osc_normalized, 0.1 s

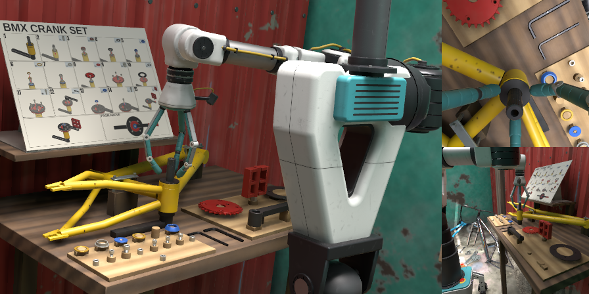R 548 -38 136, 0 0 -100, -64 76 0, 43, tips 0 -28 199, 24 14 199, -24 14 199. Base. Camera -675 800 531, 76 -61 -22, -60 -79 11

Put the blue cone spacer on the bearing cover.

[-0.033, 0.015, 0.115, 0.000, 0.000, 0.000, 0.61, 0.000, 0.037, -0.012, -0.036, -0.025, -0.007, 0.036, -0.025, -0.007, 0.000, 0.000, 0.000]
